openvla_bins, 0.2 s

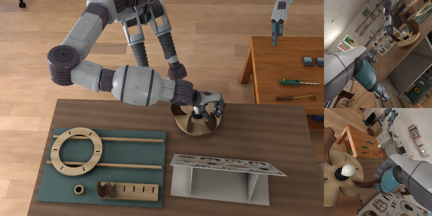R 218 30 1380, 27 70 66, 83 -52 22, 16, tips 21 40 153, 34 76 155, 9 76 155. L 541 -340 1521, 13 78 61, 31 -62 72, 83, tips 21 14 152, 22 -125 154, 8 -54 93. Base. Camera 1394, -4 -51 -86

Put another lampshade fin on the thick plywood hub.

128 128 128 128 128 128 34 128 128 128 128 128 128 128 128 128 128 128 128 128 128 128 178 128 128 128 128 128 128 128 128 128 128 128 128
